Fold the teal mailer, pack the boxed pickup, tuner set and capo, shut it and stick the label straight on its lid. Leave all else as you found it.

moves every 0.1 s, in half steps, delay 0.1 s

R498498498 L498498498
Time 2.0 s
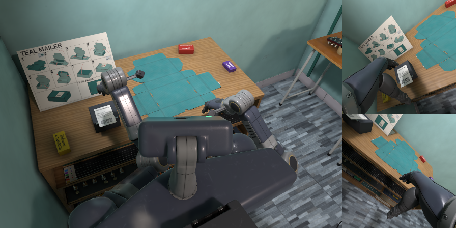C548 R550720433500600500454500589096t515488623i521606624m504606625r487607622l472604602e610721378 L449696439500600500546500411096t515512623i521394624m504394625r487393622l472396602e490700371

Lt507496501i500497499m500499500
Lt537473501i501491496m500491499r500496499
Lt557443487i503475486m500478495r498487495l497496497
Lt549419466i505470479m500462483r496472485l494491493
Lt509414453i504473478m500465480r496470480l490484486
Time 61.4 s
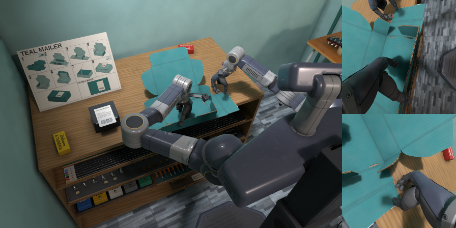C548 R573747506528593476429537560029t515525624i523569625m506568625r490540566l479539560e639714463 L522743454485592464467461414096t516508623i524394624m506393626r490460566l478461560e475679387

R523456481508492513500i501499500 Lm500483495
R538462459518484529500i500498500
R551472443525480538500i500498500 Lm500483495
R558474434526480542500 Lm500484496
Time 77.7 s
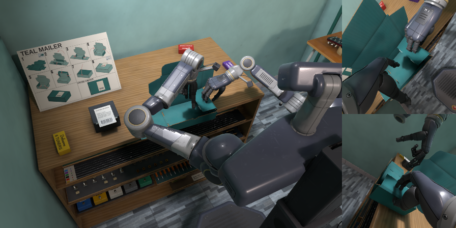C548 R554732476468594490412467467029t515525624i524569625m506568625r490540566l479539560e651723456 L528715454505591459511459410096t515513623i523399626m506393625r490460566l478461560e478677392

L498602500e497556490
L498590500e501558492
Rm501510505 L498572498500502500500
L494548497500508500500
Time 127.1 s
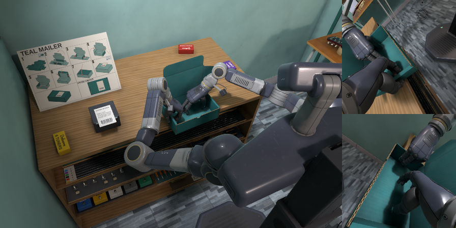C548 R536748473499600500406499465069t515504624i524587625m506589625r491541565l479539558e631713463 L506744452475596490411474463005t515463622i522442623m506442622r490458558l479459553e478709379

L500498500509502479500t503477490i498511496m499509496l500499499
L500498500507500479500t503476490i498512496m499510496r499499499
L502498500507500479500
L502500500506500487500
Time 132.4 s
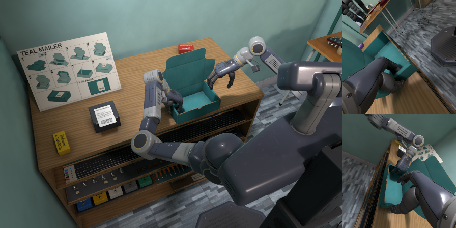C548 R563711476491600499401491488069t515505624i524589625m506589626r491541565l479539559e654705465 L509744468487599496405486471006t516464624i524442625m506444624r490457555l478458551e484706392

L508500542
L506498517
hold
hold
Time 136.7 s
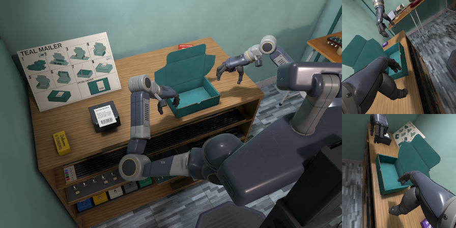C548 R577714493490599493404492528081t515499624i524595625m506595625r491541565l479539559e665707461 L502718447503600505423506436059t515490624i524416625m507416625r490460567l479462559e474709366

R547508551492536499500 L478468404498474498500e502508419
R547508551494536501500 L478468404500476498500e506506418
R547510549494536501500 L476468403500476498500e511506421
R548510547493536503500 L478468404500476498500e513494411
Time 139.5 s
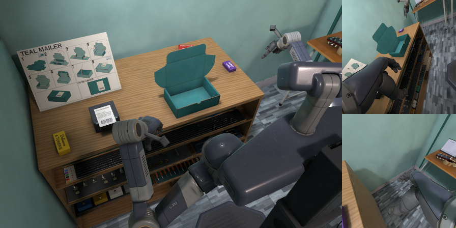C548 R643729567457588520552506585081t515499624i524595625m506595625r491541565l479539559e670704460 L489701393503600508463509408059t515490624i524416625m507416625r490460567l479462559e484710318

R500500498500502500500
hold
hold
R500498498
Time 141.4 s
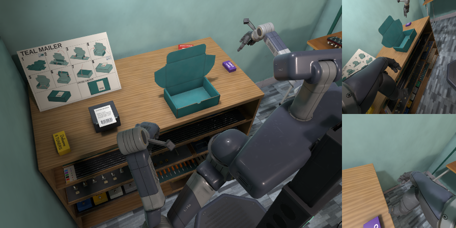C548 R605729587454588512536506593081t515499624i524595625m506595625r491541565l479539559e655704484 L488701387501600508482509402059t515490624i524416625m507416625r490460567l479462559e496710312

B530474571
B529476568
B527478562
B523480554
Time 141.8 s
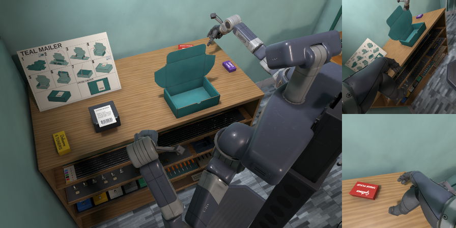C548 R560729600453588502515506599081t515499624i524595625m506595625r491541565l479539559e630704510 L489700379499600509503509400059t515490624i524416625m507416625r490460567l479462559e512710308

B518484543
B512489530
B506494516
hold
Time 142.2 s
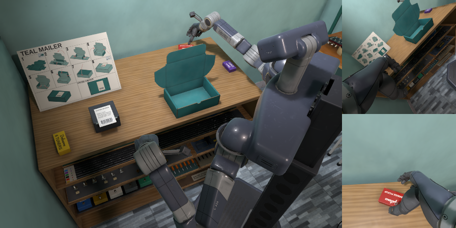C548 R535729603453588497504506600081t515499624i524595625m506595625r491541565l479539559e613704523 L489700375499600508514509401059t515490624i524416625m507416625r490460567l479462559e523710307

hold
hold
hold
hold
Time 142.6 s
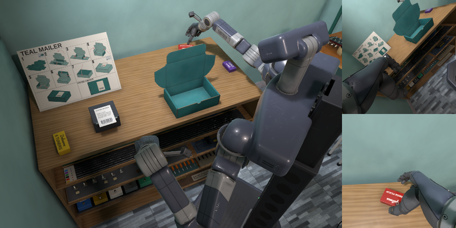C548 R534729602453588497503505600081t515499624i524595625m506595625r491541565l479539559e612704524 L490700374498600509515509402059t515490624i524416625m507416625r490460567l479462559e524710307

hold
hold
hold
R494528499
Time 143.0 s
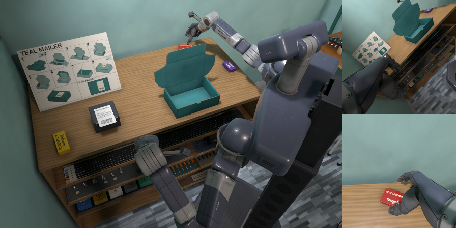C548 R534729602453588496503505600081t515499624i524595625m506595625r491541565l479539559e611704524 L490700374499600509515509402059t515490624i524416625m507416625r490460567l479462559e524710307

R486556498500498500500
R488560498
R496548499
R502542498
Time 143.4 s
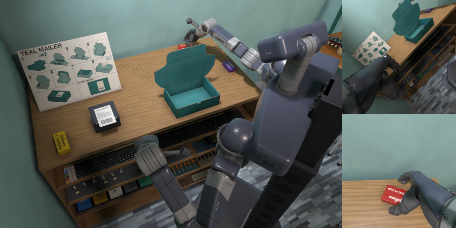C548 R531740603453588496502506600081t515499624i524595625m506595625r491541565l479539559e609708522 L489700374499600509515509402059t515490624i524416625m507416625r490460567l479462559e524710307

R502538498
R502522498
hold
R502504498500500500500r499499501
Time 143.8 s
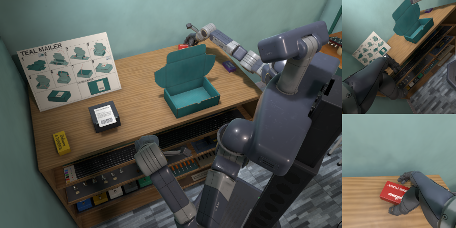C548 R532746603453588496502505600081t515499624i524595625m506595625r490541565l479539559e609711521 L490700374498600509515509402059t515490624i524416625m507416625r490460567l479462559e524710307

hold
Rt500506500i500496500m500496500
Ri500495500m500495500
Rt500506500i500495500m500495500r500501500
Rt500506500i500495500m500495500
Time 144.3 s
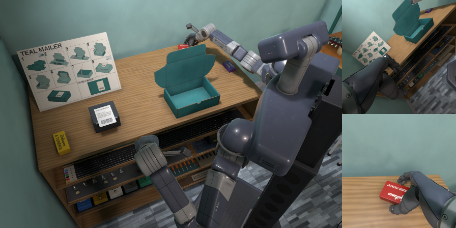C548 R532746603453588497502505600074t515503624i524591625m506592625r490540566l479539559e609711521 L490700374498600509515509402059t515490624i524416625m507416625r490460567l479462559e524710307

Rt500506500i500495500m500495500
Rt500505500i500495500m500495500
Rt500505500i500495500m500495500
Rt500505500i500495500m500495500
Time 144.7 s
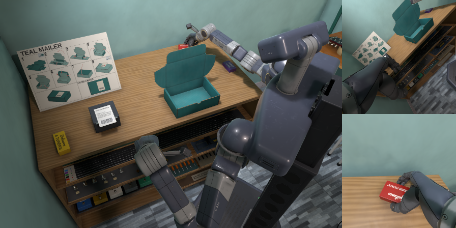C548 R532746603453588497502505600060t515510624i524585625m506585625r490540566l479539559e609711521 L490700374499600509515509402059t515490624i524416625m507416625r490460567l479462559e524710307

Rt500499500i500495500m500495500
Rt500499500i500495500m500495500
Ri500495500m500495500
Rt500501500i500499500m500499500
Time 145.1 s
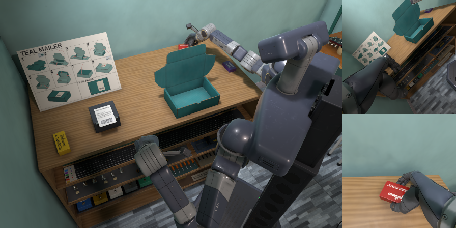C548 R532746603453588497502505600054t515510624i524579625m506579626r490540566l479539559e609711521 L490700374498600509515509402059t515490624i524416625m507416625r490460567l479462559e524710307

Rt501509500i500497500m500497499r500500499l500500499
Rt501517499i499494499m500493498r500500497l500500498
Rt501522497i499490498m500490497l501500497
Rt501520497r500500497l501501497
Rt501522497i499489499m500489498r500500497
Rl501501498
Rr500500497l500500498
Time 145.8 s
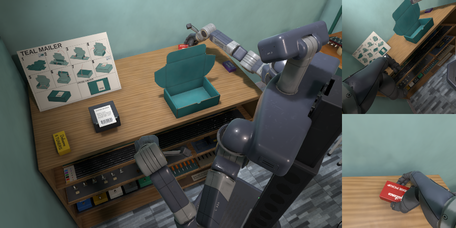C548 R532746603453588497502505600050t515513624i524577625m507578625r490540561l479540556e609711521 L490700374498600509515509402059t515490624i524416625m507416625r490460567l479462559e524710307

R500496498l500500498
R500464498r500501497l500500498
R503428494e508470513
R515412480i499490498r500501498l500501498
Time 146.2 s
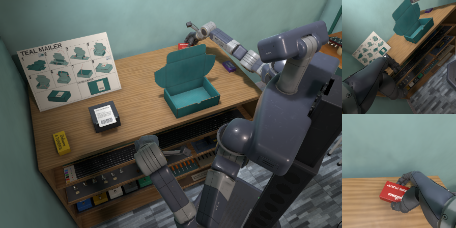C548 R531744603453588496502505600050t514513624i524577626m507578625r490540559l478540553e609710521 L490701374499600508515509402059t515490624i524416625m507416625r490460567l479462559e524710307

R530418462500498500500
R543442440500494500500
R556464421500492500500r500501499l500501499
R563476412498492502500e574540476
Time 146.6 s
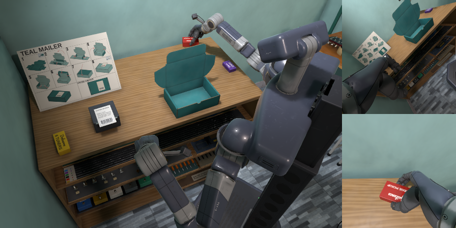C548 R537727595453588496500505600050t514513625i524577625m507578625r490541557l478541551e618709522 L490700374499600509515509402059t515490624i524416625m507416625r490460567l479462559e524710307

R564478410498492502500e571534472
R562480410498490500500e563532469
R562480410498490500500e555530468
R562480410498490500500e552528465
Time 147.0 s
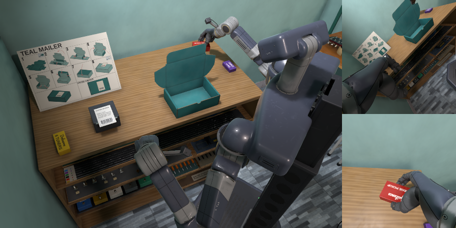C548 R552722573453588493494505600050t514513625i524577625m507578625r490542556l478542551e634718516 L490700374499600509515509402059t515490624i524416625m507416625r490460567l479462559e524710307

R562478410498492500500e548524464
R562478410498492500500e546522464
R563478412498490500500t503522496r500501499e542520464
R563478412498490500500e540518461
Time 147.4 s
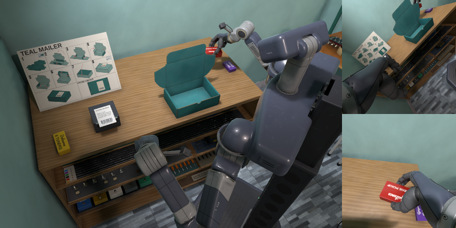C548 R564718556453588491489505599050t514513625i524577625m507578625r490542556l478542551e645724508 L490700374499600509515509402059t515490624i524416625m507416625r490460567l479462559e524710307

R564478410498492500500e538516461
R562478410500492500500e534516460
R558480409498490500500e532512462
R544482405498490500500e525508469
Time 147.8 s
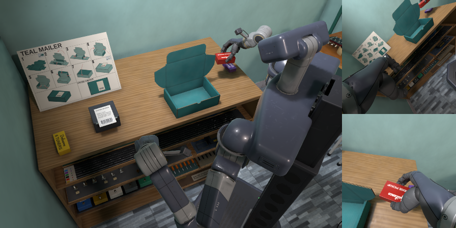C548 R580713534454588488482504598050t515513624i524577625m507578625r490543555l478542551e653728498 L490700374499600509515509402059t515490624i524416625m507416625r490460567l479462559e523710307

R524486402498490500500e515506482
R483494409498488500500e495498507
R443502419498488500500e489476535
R419510434498490498500e495448560
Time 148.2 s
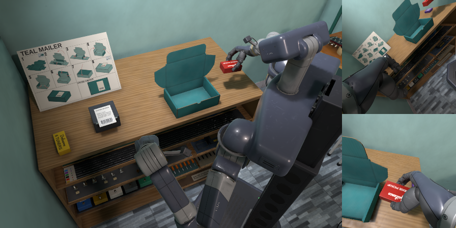C548 R580711514455588484475505597050t515513624i524577625m507578625r490543555l478542551e656729495 L490700374498600509515509402059t515490624i524416625m507416625r490460567l479462559e523710307

R409514444500492500500e489424575
R406514450500492502500e460424583
R406512450498492502500e418444581
R404512450500492500500e389464571
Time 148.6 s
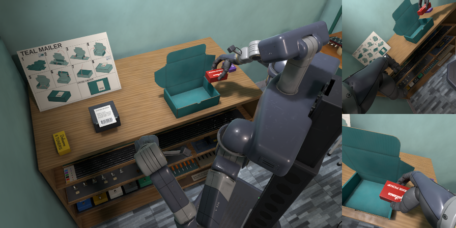C548 R563714502457588482469505595050t516513624i524577625m507578625r490543555l478542551e651715510 L490701374498600509515509402059t515490624i524416625m507416625r490460567l479462559e523710307

R404514450500492500500t501521497e377474551
R406512450500492502500e378480533
R408512448500492502500e380482519
R408512450500492502500e384486503
